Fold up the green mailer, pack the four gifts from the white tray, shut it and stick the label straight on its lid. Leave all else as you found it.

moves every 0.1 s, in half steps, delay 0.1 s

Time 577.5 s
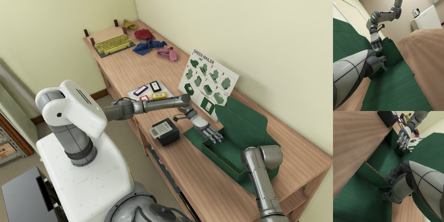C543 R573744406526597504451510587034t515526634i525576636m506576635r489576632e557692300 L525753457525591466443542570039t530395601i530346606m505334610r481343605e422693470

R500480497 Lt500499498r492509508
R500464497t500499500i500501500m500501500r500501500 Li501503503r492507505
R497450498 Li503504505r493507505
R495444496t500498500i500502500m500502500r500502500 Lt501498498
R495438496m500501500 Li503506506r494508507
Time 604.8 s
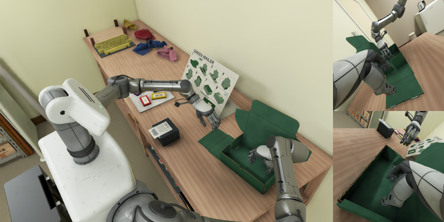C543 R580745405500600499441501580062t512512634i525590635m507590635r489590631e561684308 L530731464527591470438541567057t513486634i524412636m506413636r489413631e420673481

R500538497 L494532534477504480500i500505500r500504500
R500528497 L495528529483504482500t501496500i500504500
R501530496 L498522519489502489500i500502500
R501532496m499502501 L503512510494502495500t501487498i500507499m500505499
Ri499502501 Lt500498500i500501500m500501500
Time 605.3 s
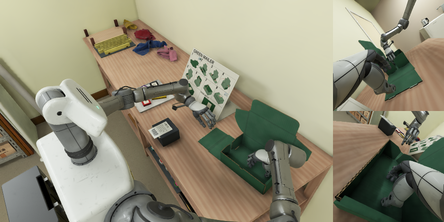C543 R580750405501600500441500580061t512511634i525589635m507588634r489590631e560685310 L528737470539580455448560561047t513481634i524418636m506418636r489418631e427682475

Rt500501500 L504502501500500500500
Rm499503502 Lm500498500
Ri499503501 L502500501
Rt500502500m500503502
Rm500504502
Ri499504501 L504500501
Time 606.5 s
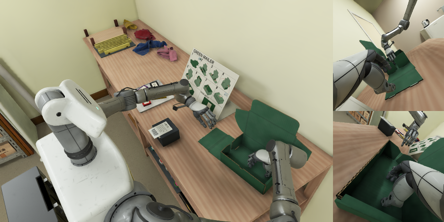C543 R580749405500600501440499580061t512512634i525589636m506589635r489590631e560685310 L529737470540580454449560561044t514479634i524419636m506419635r489418631e428683475

L501530498
Rm500505501 L501544496
L502546494
Rt500501500 L505534494
L509518492
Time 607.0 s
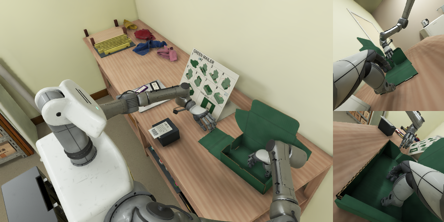C543 R580749405500600500440500580061t512512634i525589636m506590635r489590631e560685310 L529746470540579454449561561044t514479634i524419636m506419635r489418631e432687471

L511506489
Ri497505500 L512504484t499503500
L514504485t499504500
L514504485
L514504485t499505500e506498499
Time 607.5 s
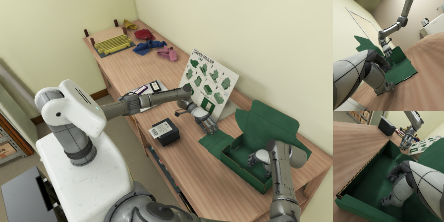C543 R580749405500600500440500580062t512512634i524591635m506590635r489590631e560685310 L531746467539580454448560561042t514477634i524419636m506419635r489418631e433687471

Ri499503500m500506502 L513504483t499505501
Rt500501500 L513504483
Ri500502500 L514504485t500501501
L513498487
Rm500507502 L514482485t500497500
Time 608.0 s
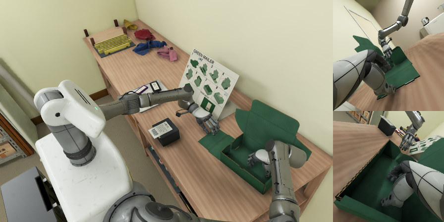C543 R580749405501600501441500580063t512511634i524591635m506589635r489590631e560686310 L533745465539581455447559561050t513485634i524419636m506419635r489418631e432686472

Ri501502500 L515468484497500498500t501494500
Rm500508502 L516456482t502489500
Ri501501501 L518452476t503484500
Rm499508502 L523450470t503481499e500480510
Ri501501501 L523460470t504477499
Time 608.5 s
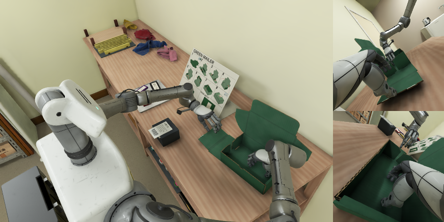C543 R580750405501600501441500581063t512511634i524591635m507589635r489590631e560685310 L535736462539581456447559561059t511494634i524419636m506419635r489418631e428682475

Rt500502500i501501501m499509502 L518480476t504474498
L506496492t505473498
Ri501500500 L490496513t505474497
Rt500503500m499508502 L477510527t504480497
L466538542t500501500
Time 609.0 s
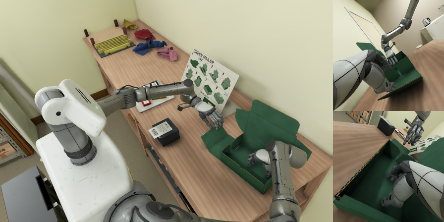C543 R581749405500600501441499581063t512512634i525592636m507591635r489590631e560685310 L535731462539580455448559561032t516468632i524419636m506419635r489418631e427681476

L468556539t498512502
Rt500501501i501498501 L483552522t497515502
Ri501497501 L497540508
Rm499506503 L503536500
Rm499506502 L502530501e518504493
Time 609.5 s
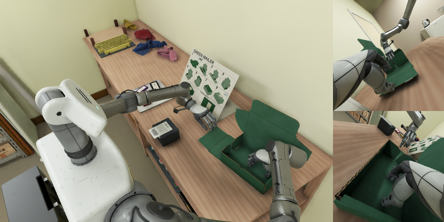C543 R581749405500600501441500581063t512512634i525592636m507591635r489590631e560685309 L530742469540579454448561560044t514479634i524419636m506419635r489418631e430686472

Ri501500500m499504501
Rt500506500i500498500m499500500 L502504501
Rt501511499i500496500m500497500
Rt501514499i500494500m500496500
Rt501514499
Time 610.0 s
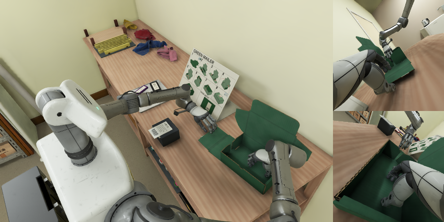C543 R580749405500600501441500581063t512512634i525591635m507590635r489590631e560685310 L530745469540579454448561560044t514479634i524419636m506419635r489418631e431686472

Rt500509499i500496500m500497500
Rt500507500i500497500m499498500 L503492500
Rt500505500i500498500m499499500 L504484498
Rt500504500 L509486492
Rt500503500i500499500 L513496487
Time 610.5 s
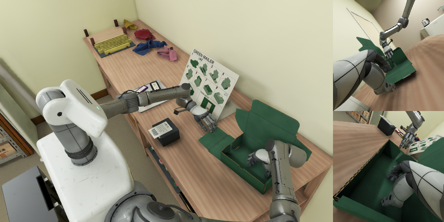C543 R580750405501600500441500581062t512512634i525591635m507589635r489590631e560685310 L530743469540580454448560560044t514479634i524419636m506419635r489418631e430685473

Rm500500501 L515502484
Rt500502500i500500501 L515504481
L515504481
L513502483
L515488484t501495500
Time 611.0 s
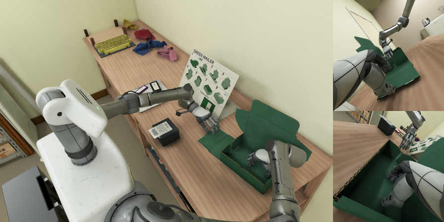C543 R580750405500600501441500581062t512511634i525590635m507589635r489590631e560685310 L533744465539580455448560560052t512487634i524419636m506419635r489418631e431686472

Rt500502500 L515472484t501491500
L516462482t502487500
L520462477t503484500
L522462474t503481499e507484508
L525466471t504478499
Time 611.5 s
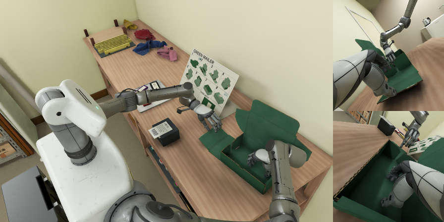C543 R580750405500600501441499581062t512511633i525590635m507588635r489590631e560685310 L535735462539581456447559561057t511493634i524419636m506419635r489418631e428682475

L521480476t504475498
L512496484t505474497
L498500503t504475497
L481502521t504480497
L470522540t501496500
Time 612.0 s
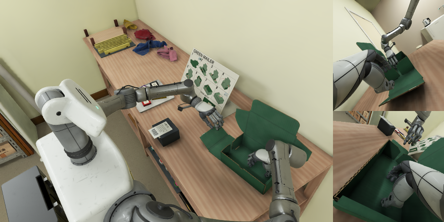C543 R581750405500600501441499581062t512512633i525591635m507589635r489590631e560685310 L535731462539580455448560561030t516466632i524419636m506419635r489418631e428681476

L464548548t498511502
L475558529t497515502
L492546511
L500538500t499506501e523508490
L502534501
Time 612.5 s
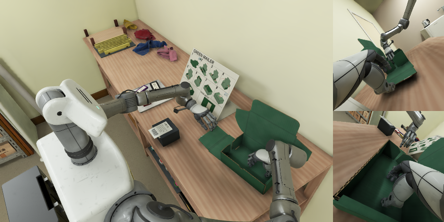C543 R580750405500600501441499581062t512512633i525591635m507589635r489590631e560685310 L530742469540579454448561560043t514479634i524419636m506419635r489418631e429685473

L500522500
L501508498
hold
hold
L508488493
L513478487
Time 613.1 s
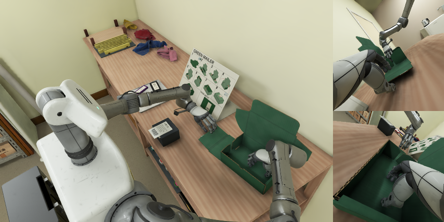C543 R580750405500600501441499581062t512512633i525591635m507589635r489590631e560685310 L530745469540580454448561560044t514480634i524419636m506419635r489418631e431686472

L514482485
L514494485
L515500484
L513500483
L513488483500502500500
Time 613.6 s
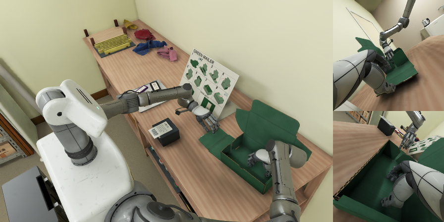C543 R580750405500600501441499581062t512511633i525590635m507589635r489590631e560685310 L533742466540580454448560560047t513483635i524419636m506419635r489418631e430685473

L513476483t501495499
L516470482t502491499
L519470479t501493499i500502500r500501500
L522470474t501486499i500505499m500502500r500505500e504488505
L526472469t502485499r500507500e508488503
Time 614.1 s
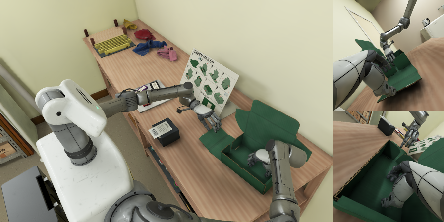C543 R580750405500600501441499581062t512511633i525590635m507588635r489590631e560686310 L535736463539581455448559561055t512491634i524420636m506419635r489418631e429682475

L528476466t502483499i500502499r500498500
L532484462t502481499
L536492457t502480499i500501500
L538500451t502480499m500501499
L538512451t500499501i500495501m500497500
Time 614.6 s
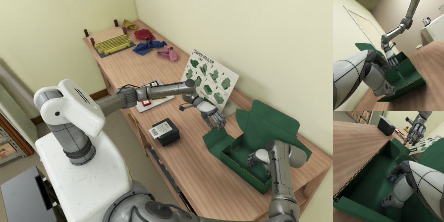C543 R580750405500600501441499581062t512511633i525590635m506588635r489590631e560685310 L541728456538581456447558562036t515475633i524424635m506421635r489418632e432680476

L531514456
L529510462t498510502i500494501e524510485
L529516462t500503500i500499500m500500501r500501500
L530526465t500502500i500499500m500499500r500499500
L530536465
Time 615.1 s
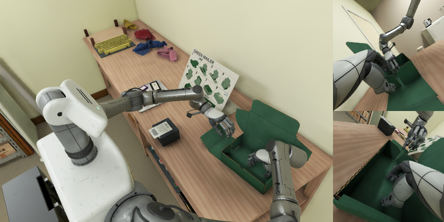C543 R581750405500600501441499581062t512512633i525591635m507589635r489590631e560685310 L549732445539580454449560561046t513480634i524419636m506418636r489418632e438684471

L526546467i500498500
L522548471
L513532483
L505506496t500499500i500502500m500501500r500502500
L488474519t500495499e485482519
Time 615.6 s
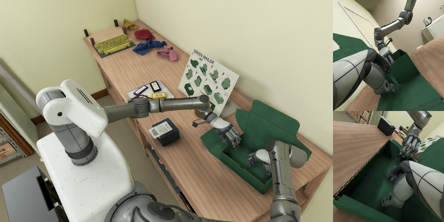C543 R581750405500600501441499581062t512512633i525591635m507589635r489590631e560685310 L554741439539580454449560561048t513481634i524417636m506417635r489417632e444688465

L472448537t500499500i500501500r500501500e466468537
L461446551e457468540
L457458556e461476531
L455474559e465484523
L457488556e469488517
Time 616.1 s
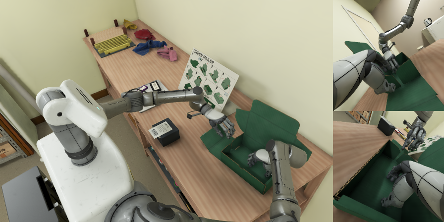C543 R580750405500600501441499581062t512512633i525591635m507589635r489590631e560685310 L545730450539580454448560561046t514480634i524418636m506418635r489418632e433681474

L471498538
L487500520
L498500506
hold
hold
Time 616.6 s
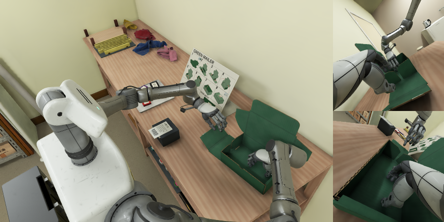C543 R580750405500600501441499581062t512512633i525590635m507589635r489590631e560686310 L540729457539580454449560561046t514480634i524418636m506418635r489418632e430681476

hold
hold
L502502497
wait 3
L489502514
L479504527
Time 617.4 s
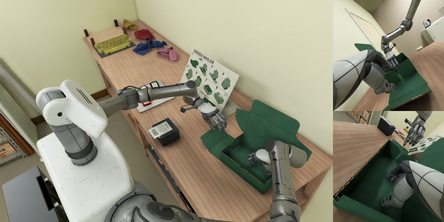C543 R580750405500600501441499581062t512512633i525590635m507589635r489590631e560686310 L540729457539580454449560561046t514480634i524418636m506418635r489418632e430681476

L473506535i500501500
L473506535
L474506533
L478508529
L497514508e505498496
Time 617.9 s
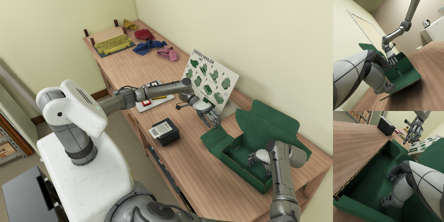C543 R580750405500600501441499581062t512512633i525590635m507589635r489590631e560686310 L533731466539580454449561561045t513480634i524419636m506418635r489418632e426681477

L515520484
L521518476
L515512481
L510508487
L510506487t500498500
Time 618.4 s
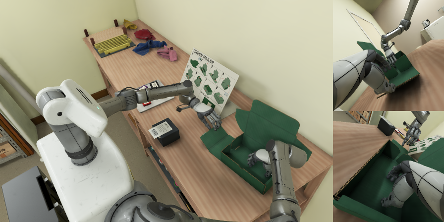C543 R580750405500600501441499581062t512511633i525590635m507589635r489590631e560685310 L535734463539580454448560561047t513482634i524419636m506418635r489418632e429682475

L517498481
L523488473t501493499
L528484466498500499500t502490499
L532486462t501492499i500501500
L534492458t502480499i500507499m500504500
